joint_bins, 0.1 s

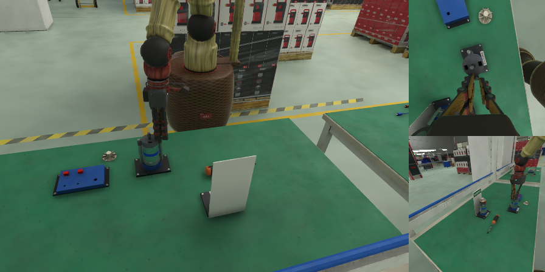R joints 26 11 35 94 0 39 75, 511 -234 150, 0 -1 -100, -98 19 -1, 13. Torso joints 244. Base. Camera 1233 -266 677, -77 20 -60, 22 98 4

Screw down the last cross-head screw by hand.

128 128 128 128 127 129 86 26 128 128 128 128
